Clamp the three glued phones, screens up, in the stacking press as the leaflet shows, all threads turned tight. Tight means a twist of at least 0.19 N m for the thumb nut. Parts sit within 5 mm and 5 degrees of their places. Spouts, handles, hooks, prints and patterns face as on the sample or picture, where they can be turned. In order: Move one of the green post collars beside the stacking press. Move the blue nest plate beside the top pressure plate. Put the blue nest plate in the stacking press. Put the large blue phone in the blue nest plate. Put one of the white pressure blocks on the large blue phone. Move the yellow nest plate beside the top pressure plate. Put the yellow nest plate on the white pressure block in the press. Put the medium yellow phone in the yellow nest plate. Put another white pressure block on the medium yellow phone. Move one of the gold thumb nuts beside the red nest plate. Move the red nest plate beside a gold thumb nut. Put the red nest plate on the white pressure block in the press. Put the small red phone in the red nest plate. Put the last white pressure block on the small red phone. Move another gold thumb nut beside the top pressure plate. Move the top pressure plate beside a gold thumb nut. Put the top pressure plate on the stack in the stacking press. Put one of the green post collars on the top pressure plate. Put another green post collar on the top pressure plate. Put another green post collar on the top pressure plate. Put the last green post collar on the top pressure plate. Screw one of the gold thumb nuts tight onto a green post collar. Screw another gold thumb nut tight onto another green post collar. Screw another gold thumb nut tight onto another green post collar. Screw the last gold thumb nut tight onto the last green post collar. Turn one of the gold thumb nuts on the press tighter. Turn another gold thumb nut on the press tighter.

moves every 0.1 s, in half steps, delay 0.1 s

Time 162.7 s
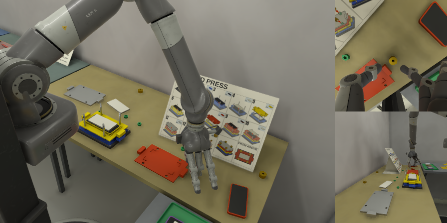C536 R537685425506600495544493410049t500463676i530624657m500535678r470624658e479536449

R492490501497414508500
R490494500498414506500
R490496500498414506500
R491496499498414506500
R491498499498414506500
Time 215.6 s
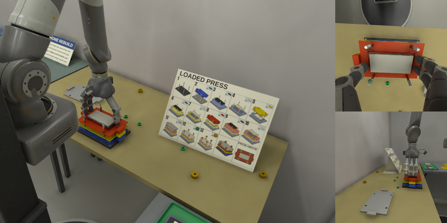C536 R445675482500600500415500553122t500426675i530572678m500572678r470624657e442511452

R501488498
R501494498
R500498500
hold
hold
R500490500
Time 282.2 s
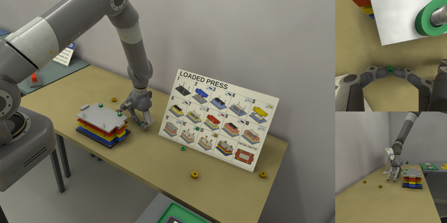C536 R482697496499600502430498571010t500480658i530620661m500514660r470621660e463545445

Rt500504498i500498501m500494497r500497502
Ri500501499m500493497r500494505
Rt500505498i500502499m500492497r500492506
hold
R500500500t500506497i500501499m500491495
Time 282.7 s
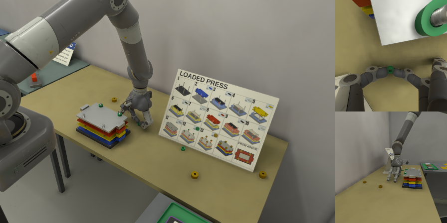C536 R482697496499600502430498571010t500481658i530615665m500514660r470612667e463545444

R500498500i500499501m500490495r500495503
R500496500t500507496i500497502m500489494r500495503
R500494500t500508496i500496503m500488494r500494504
R500490500i500496503m500487494r500494504
R500484500t500509496i500496503m500487493r500494503
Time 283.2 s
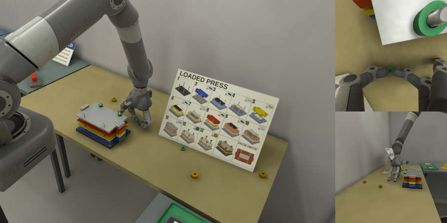C536 R482696496499600502430498571009t500481658i530612668m500514660r470605671e462544444

R500482500t500509495i500498502m500486492r500496502
R500484497t500510495m500485492r500496502
R501488498i500499501r500495502
R500492500
Rr500496502
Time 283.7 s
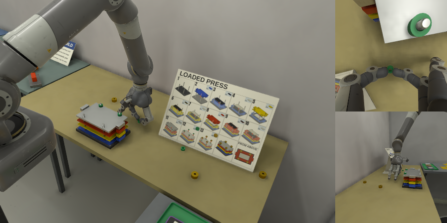C536 R482692496499600502430498571009t500481659i530608670m500513661r470598675e462542443

hold
hold
R500490500
R497478500
R487460501500502500500
R474444499500506500500
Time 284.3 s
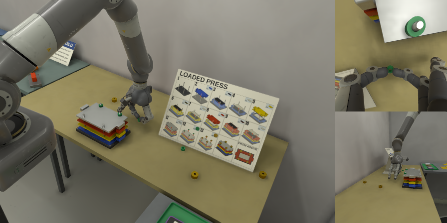C536 R482690496499600502430498571009t500481659i530608670m500513661r470595676e461540442

R450436499498508499500
R426438497498510499500
R412442493497510500500
R411446484497508500500
R409452476
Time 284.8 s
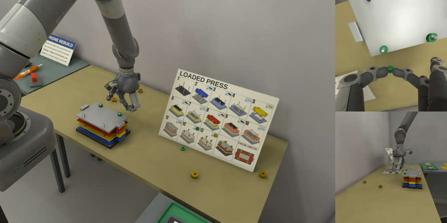C536 R464672495500600501436499577009t500481659i530608670m500513661r470595676e445522437

R407460469497498500500
R408466460497494500500
R410472454498492499500
R414478452498492499500
R422484458497492500500
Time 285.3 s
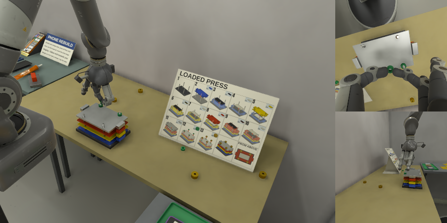C536 R441663486501600500434501575009t500481659i530608670m500513661r470595676e432511431

R441500469497492500500
R460516477
R478522487499498502500
R491520496
R498514499
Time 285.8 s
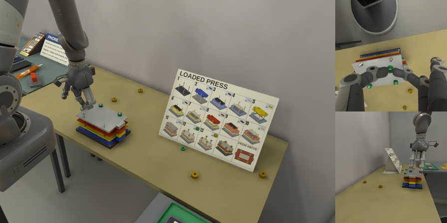C536 R427664478502600499430502571009t500481659i530608670m500513661r470595676e425509431

hold
hold
R500500500
hold
hold
R498504496
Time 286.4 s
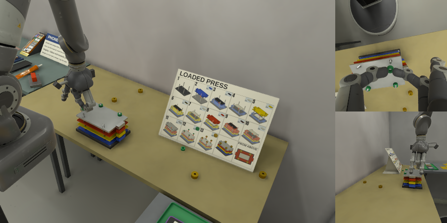C536 R426666478501600499430501571009t500481659i530608670m500513661r470595676e425509432

R496510495
R496518495
R498524496
R500520497
R500514500
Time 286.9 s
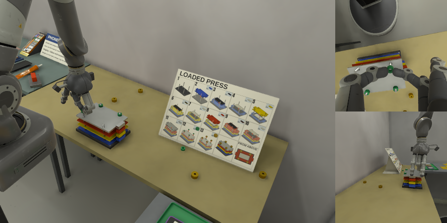C536 R426669477501600499430501571009t500481659i530608670m500513661r470595676e425511434

R500510500
R500508500
hold
hold
hold
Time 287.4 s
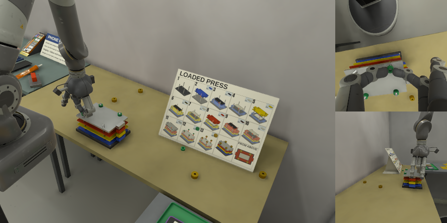C536 R426672477501600499430501571009t500481659i530608670m500513661r470595676e425513437

R500504500
R500510500
R500514500
R500514500
hold
hold
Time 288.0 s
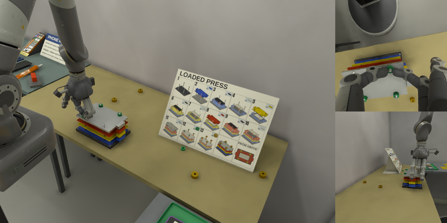C536 R426675477501600499430502571009t500481659i530608670m500513661r470595676e425515439

hold
hold
Rt500507496i500499500m500489494r500499500
Rt500503499i500499500m500496498r500499500
Rt500499500i500501500m500501500r500501500
Rt500498500i500501500m500502500r500501500
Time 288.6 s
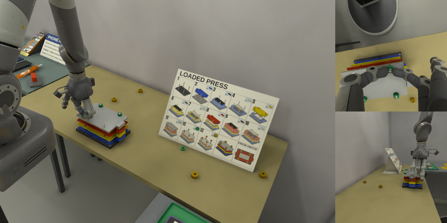C536 R426675477501600499430501571009t500481659i530607670m500513661r470594676e425515439

Rt500496500m500504500
Rt500493500i500505497m500509500r500509495
Rt500496499i500508494r500517490
Ri500510492r500522486
Ri500508494r500517488
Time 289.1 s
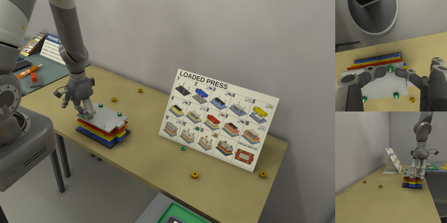C536 R426675477501600499430501571023t500475658i530612667m500522661r470607670e425515439

Rr500512491
Ri500505496r500507494
Ri500505496r500505496
Ri500505495
Ri500505495
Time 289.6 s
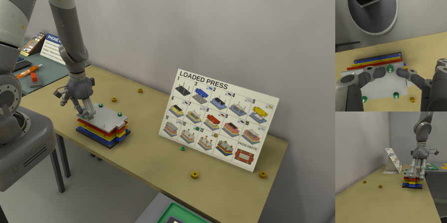C536 R426675477501600499430501571024t500475658i530620661m500523661r470625657e425515439

Ri500505496
hold
R501490498
R501476498
R508458499500498500500
R519444497500496500500t500498500m500502499
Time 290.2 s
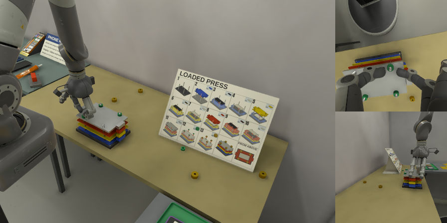C536 R426671477501600499430501571024t500475658i530625657m500523661r470625657e425511434

R537448492500494500500
R557464488500492500500
R580486487499490502500
R597502487499488502500
R605510483499486502500
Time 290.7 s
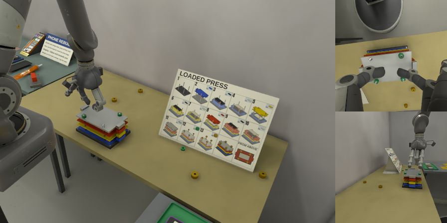C536 R438661475501600500425501566028t500473658i530625657m500525660r470625657e431507425

R606510481500484500500
R607510479500484500500
R607510482500486500500
R607512482500486500500
R606514481500484500500
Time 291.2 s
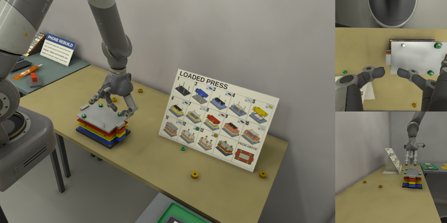C536 R468664470500600500416500555028t500473658i530625657m500525660r470625657e449512420

R606518481501484498500
R605520483501486498500
R604522484500486500500
R605526483500486500500
R605532483501486498500e554548489
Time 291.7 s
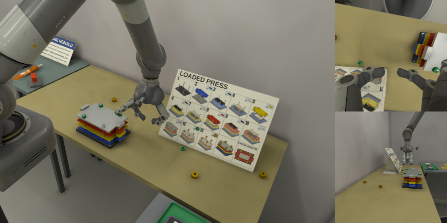C536 R499670464499600500409499541028t500473658i530625657m500525660r470625657e469524413

R602536483501486498500e553552491
R595542486501486498500e553560491
R588550486501488498500e550564491
R568554489501492498500
R549552493501494498500
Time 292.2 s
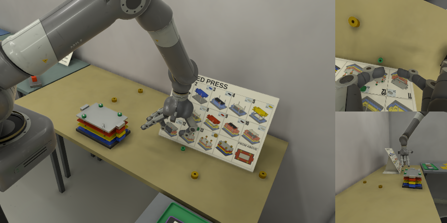C536 R526682459498600500404498529028t500473658i530625657m500525660r470625657e483541410

R526538498
R510524500
R502512501
R500504500500500500500
hold
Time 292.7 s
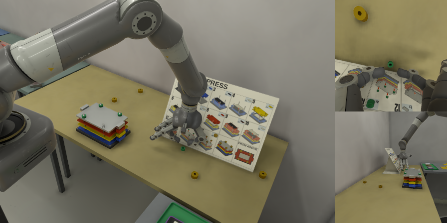C536 R531690459499600500404499527028t500473658i530625657m500525660r470625657e486547411

R498500499
hold
hold
R500508500
R500516500
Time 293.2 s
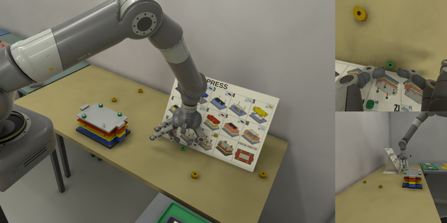C536 R531690459499600500404498527028t500473658i530625657m500525660r470625657e487547411

R500526500
R502530501
R500526500
R501518498
hold
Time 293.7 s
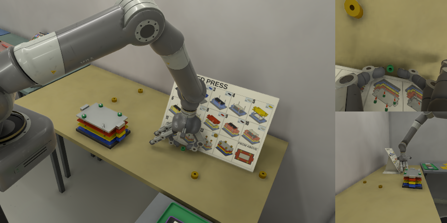C536 R531697459498600500404498527028t500473658i530625657m500525660r470625657e489552412

hold
hold
Rt500506500m500495500
hold
hold
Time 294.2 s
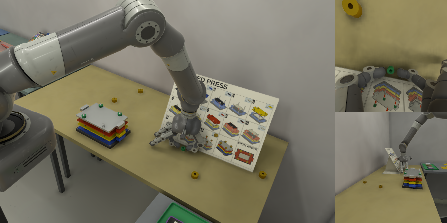C536 R531697459498600500404498527024t500475658i530625657m500522660r470625657e489552412

Rt500503500m500495500
Rt500503500m500495500
hold
Rt500504500m500495500
Rt500504500m500495500
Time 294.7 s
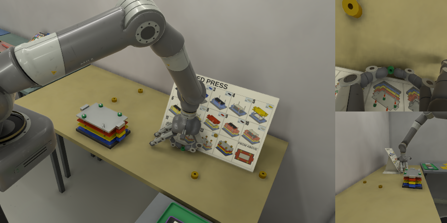C536 R531697459498600500404498527011t500481658i530625657m500515660r470625657e489552412

Rt500499500m500499500
Rt500502498i500497503m500495497r500497502
Ri500495505r500495504
Rt500504498m500495498r500494505
Ri500496503m500494498r500494505
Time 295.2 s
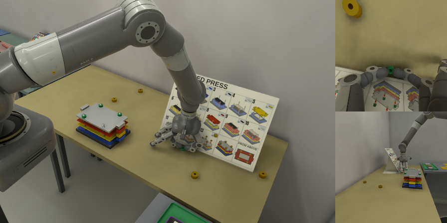C536 R531697459498600500404498527010t500481658i530621660m500514660r470620660e489552412

Ri500497503m500494497r500493505
Rt500505498i500495503m500493497r500493505
R500500500t500505497i500494505m500492496r500493505
R500498500t500506497i500494505m500491496r500494504
R500496500i500493504r500494504
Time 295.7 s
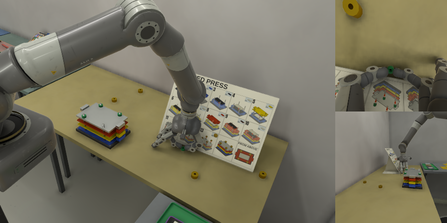C536 R531697459498600500404498527010t500481658i530615666m500514660r470610668e488552412

R500494500t500507497i500499501m500490495r500495503
R500492500t500508496i500499500m500489494r500495503
R500488500i500496502m500488494r500495503
R500484500t500509495i500498501m500487493r500495503
R500480500i500503498m500486493r500495503
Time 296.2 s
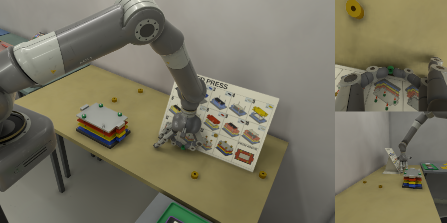C536 R531695459498600500404498527009t500481658i530605672m500514660r470604672e488551412

R500484500i500506496m500485492r500495502
R499492502t500510495i500504497r500496502
R499496502t500510494i500502499r500496502
hold
hold
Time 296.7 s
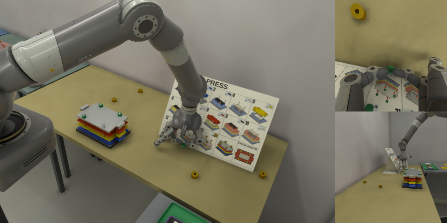C536 R531692459498600500404498527009t500481659i530607671m500514660r470597676e487548411

hold
R498490499
R496478499500498500500i500499500r500498500
R486462500500494500500
R473452501500490500500i500498501r500499500
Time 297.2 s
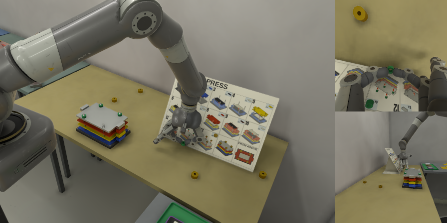C536 R529687459499600500403498525009t500481659i530607671m500514660r470594676e485544410

R451446500500484500500i500495503
R428448499500476500500i500494503
R414450501500472500500
R407452504500470500500i500496502
R406454503499470502500i500496502
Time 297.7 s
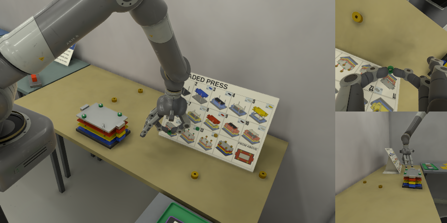C536 R510673459500600501400500502009t500481659i530600674m500514660r470594676e475527407

R403458503499468502500
R401464502499468502500
R400468504499470502500i500498501m500485491
R398474507500472500500
R397480508500470500500
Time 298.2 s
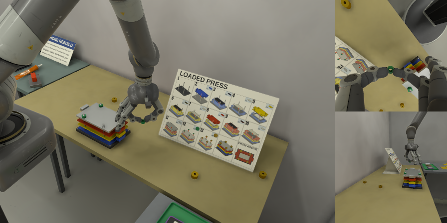C536 R486664460500600500403500476009t500481659i530597676m500514660r470594676e464516406

R395486507499470502500
R397488508499472502500
R403490506499474502500
R411494506499476502500
R429508504499482502500
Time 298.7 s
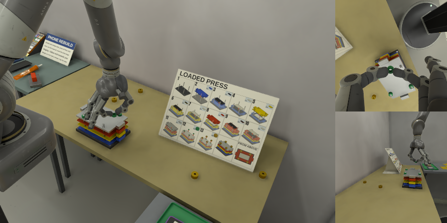C536 R455660462500600500414500449009t500481659i530596676m500514660r470594676e449508410

R451522505500486500500
R473526503502492501500
R490520500
R498510499
R500504500
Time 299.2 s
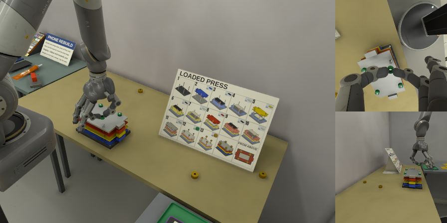C536 R448665463500600500418500443009t500481659i530596676m500514660r470594676e448510415

hold
hold
R500500500
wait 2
R502504497498500499500
R505510493
R503518495498500499500
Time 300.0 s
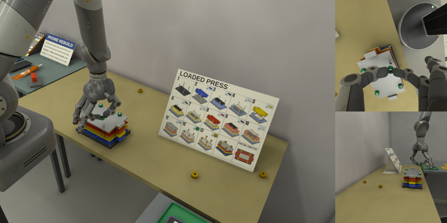C536 R448666462500600500418500443009t500481659i530596676m500514660r470594676e449510416

R503524495
R502520497
R501514498
R500510500
R500508500
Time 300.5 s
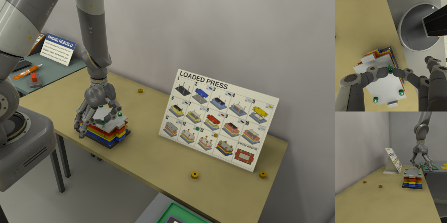C536 R449671461501600499418500443009t500481659i530596676m500514660r470594676e450513420

hold
hold
hold
R500506500
R500510500
R500512500
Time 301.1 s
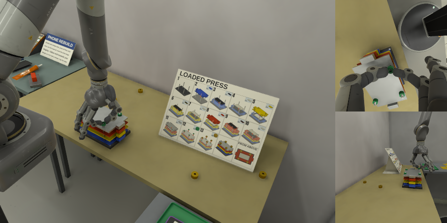C536 R449673461501600499418500443009t500481659i530596676m500514660r470594676e450514421

R500512500
R500508500
hold
hold
Rt500507496i500499500m500488494
Rt500503499m500496498
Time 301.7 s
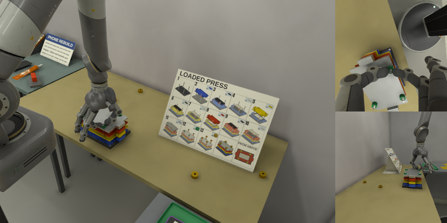C536 R449675462501600499418500443009t500481659i530596676m500514660r470594676e450515423

Rt500499500i500501500m500501500
Rt500498500i500501500m500502500
Rt500496500m500504500
Rt500493500i500509495m500508500r500510495
Rt500495500i500516491r500520489
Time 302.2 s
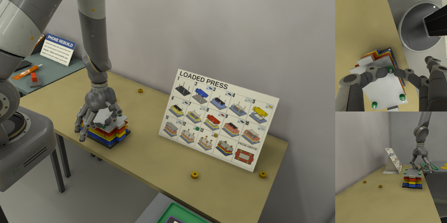C536 R449675462501600499418500443014t500479659i530597676m500517660r470595676e450515423

Rt500497499i500520487r500520489
Ri500517487r500518488
Rr500512491
Ri500508494
Ri500505496r500504496
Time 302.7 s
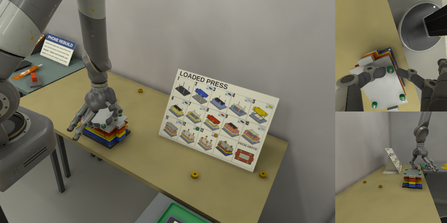C536 R449675462501600499418500443024t500475658i530622659m500522660r470623659e450515423

hold
Rr500502498
Rr500503497
R500498500r500503497
R500492500r500505496
R500482500r500503497
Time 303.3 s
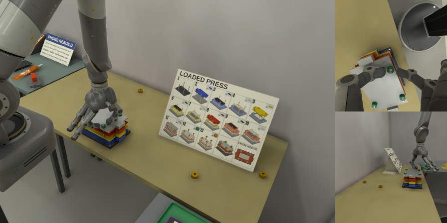C536 R449674462501600499418500443024t500475658i530624657m500522660r470620661e450514422

R499464502
R499450504r500505496
R499454509t500501500r500503497
R500468517
R501488530r500504496
